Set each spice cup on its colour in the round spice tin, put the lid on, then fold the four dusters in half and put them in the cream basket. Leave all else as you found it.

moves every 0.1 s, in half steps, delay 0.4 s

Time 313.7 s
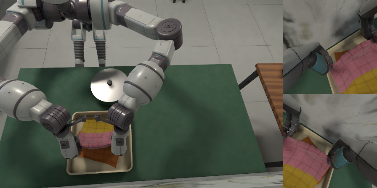C565 R437732287499598522506522403000t522553650i529570654m506567652e336671359 L488731290498598522494478597000t523448651i530429654m506435652e546658403

R501514478503500500500 L501514478503500500500
R503516477503500500500 L501516478503500500500
R501516478503500500500 L503514477504500501500
R501516478504500501500 L501516478
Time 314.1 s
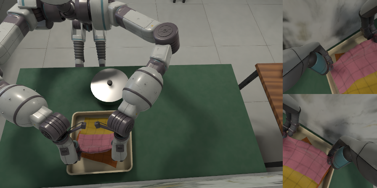C565 R438734281498597525506525403000t522553650i529571654m506567652e340673358 L489733285498597525494475597000t523448651i530429654m506435652e543660399

R502516481 L500516480503500500500
R502516481502500501500e522504497 L503516482503500500500
R501518483502500501500 L502516484503500500500
R501518486503500500500 L499518484503500500500
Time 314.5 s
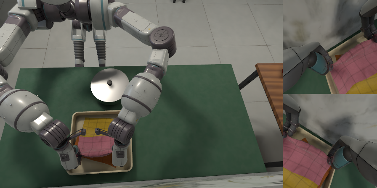C565 R438737277498596528506528404000t522553650i529571654m506567652e344676357 L489736280497596528494472596000t523448651i530429654m506435652e539662394

R501518486 L501518486503500500500
R501518486503500500500 L501518486
R502518487 L500518487503500500500
R503516490502500501500 L501518488
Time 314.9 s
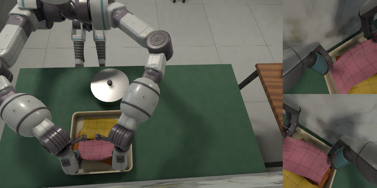C565 R438741273498595530506530405000t522553650i529571654m506567652e349678356 L489740276498595530494470595000t523448651i530429654m506435652e535664390

R500516490 L501516488
R500518490502500501500 L500516490500500500500
R500518493 L498516493502500501500
R502516494501500498500 L499516494503500500500
